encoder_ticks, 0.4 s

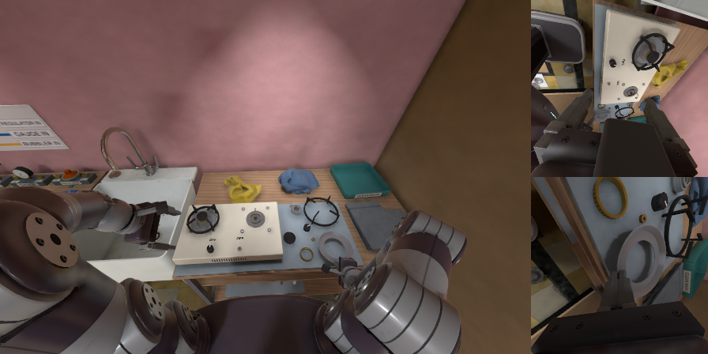R joints 49 1 83 108 149 47 -101, 286 -323 57, 60 -11 -80, 78 -13 61, 4. L joints 38 0 -6 138 34 51 29, 318 266 332, 30 -31 -90, 95 3 30, 94. Torso joints 744. Base. Camera 23 -6 824, 72 -4 -69, -5 -100 0
2611,2058,2995,3271,3738,2582,899,4,2477,2048,1977,3617,2432,2627,2376,94,744,0,0,2048

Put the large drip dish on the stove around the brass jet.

2348,1991,2741,3444,3702,2400,1009,5,2476,2044,1982,3613,2431,2629,2378,94,743,0,0,2048
